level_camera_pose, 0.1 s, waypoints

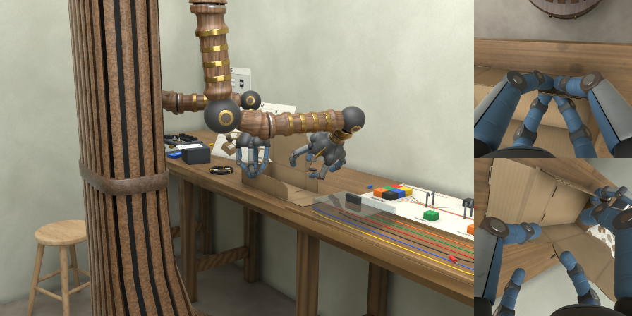R 258 463 1815, -35 69 64, -5 -69 72, 49, tips 0 -38 179, 66 0 179, 0 31 179, -86 0 179. L 61 537 1974, 4 98 -19, -98 7 16, 3, tips 0 14 177, 13 2 176, 1 -9 178, -9 0 178. Base. Camera 594, 0 23 97, 100 1 0
R564616704465569564495431572049t500500500i500500500m500500500r500500500 L515634743504598481402507516003t500500500i500500500m500500500r500500500 B500500500

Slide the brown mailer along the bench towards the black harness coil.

R569601709472575560529447580035t500511500i480500500m500497499r519500500 L515634744504598481402507516000t498482489i484485490m494534473r534503474
